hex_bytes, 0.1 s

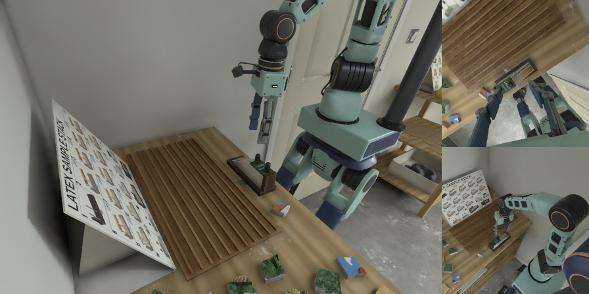R 134 355 647, -2 100 -1, -20 0 98, 70. Base. Camera 533, 4 55 84, 100 -7 0

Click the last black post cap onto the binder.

82C8847AB8008008007E8800800800
